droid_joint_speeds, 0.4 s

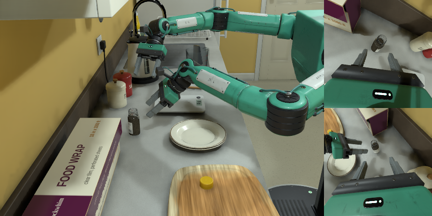R joints 96 11 -90 59 -67 52 -27, 783 96 194, 26 67 -70, 94 -35 1, 68. L joints 81 47 -81 99 47 -64 -109, 754 238 109, 72 -5 -69, 11 -98 18, 64. Torso joints 635. Camera 630 1330 642, 7 -90 -44, -100 -6 -3

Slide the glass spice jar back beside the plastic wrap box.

[0.00, 0.00, 0.00, 0.00, 0.00, 0.00, 0.00, 0.38, -0.01, -0.04, -0.05, -0.08, -0.08, 0.08, -0.14, 0.42, 0.000]
